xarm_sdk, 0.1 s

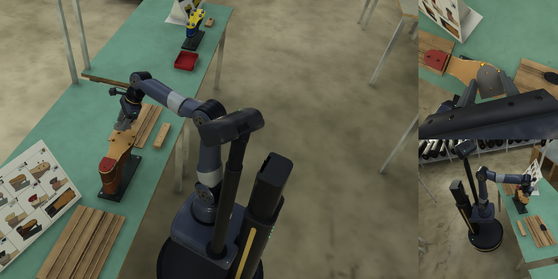R 502 5 255, 26 32 -91, 79 -62 1, 50. Base. Camera -262 831 1318, 28 -64 -72, -88 -48 8
arm.set_servo_cartesian([501.6, 4.8, 255.4, 179.5, -24.5, 52.1])
arm.set_gripper_position(388)
base.move(0.0, 0.0, 0.0)

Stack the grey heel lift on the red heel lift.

arm.set_servo_cartesian([489.2, 50.5, 261.0, 180.1, -24.8, 67.7])
arm.set_gripper_position(342)
base.move(0.1, -0.1, 0.0)
